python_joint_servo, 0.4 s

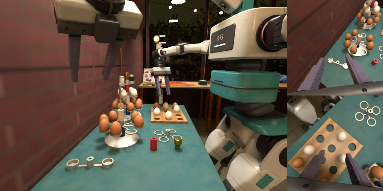R joints 100 67 -108 117 -74 74 -74, 358 -236 154, -14 27 -95, 87 49 1, 59. L joints 88 61 -73 66 -61 76 -54, 608 347 316, 38 -60 -71, -84 -54 0, 59. Torso joints 292. Base. Camera 483 698 339, 1 -98 -21, -100 0 -1
right.servo_j([1.739, 1.166, -1.887, 2.043, -1.284, 1.290, -1.284])
right.gripper.move(0.059)
left.servo_j([1.532, 1.065, -1.279, 1.155, -1.066, 1.319, -0.938])
left.gripper.move(0.059)
torso.move(0.292)
base.move(0.000, 0.000, 0.000)

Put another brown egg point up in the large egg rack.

right.servo_j([1.650, 1.406, -1.925, 2.067, -1.310, 1.356, -1.699])
left.servo_j([1.533, 1.065, -1.279, 1.155, -1.067, 1.319, -0.936])
